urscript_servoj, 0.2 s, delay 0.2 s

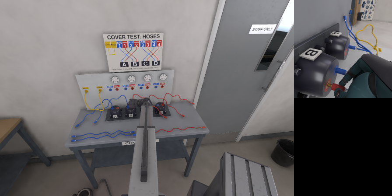R joints 65 81 214 63 -51 -147, 512 -697 962, 45 -70 -56, 84 54 0, 0, tips 18 39 120, 16 60 122, 6 33 78, -8 29 72, -17 28 68. Torso joints 699. Base. Head -64 35. Camera -9 89 1696, 35 -74 -58, -90 -43 0
servoj([1.1428, 1.4106, 0.214, 1.0946, -0.8856, -2.5727])
rq_move(255)
set_thumb([0.018, 0.039, 0.120])
set_index([0.016, 0.060, 0.122])
set_middle([0.006, 0.033, 0.078])
set_ring([-0.008, 0.029, 0.072])
set_little([-0.017, 0.028, 0.068])
set_torso([0.699])
set_base([0.000, 0.000, 0.0000])
set_head([-1.1230, 0.6149])

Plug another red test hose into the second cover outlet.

servoj([1.1431, 1.4076, 0.215, 1.0957, -0.8846, -2.5757])
set_thumb([0.019, 0.065, 0.105])
set_index([0.022, 0.031, 0.109])
set_ring([-0.008, 0.029, 0.070])
set_little([-0.015, 0.029, 0.069])
set_base([0.000, 0.000, -0.0001])
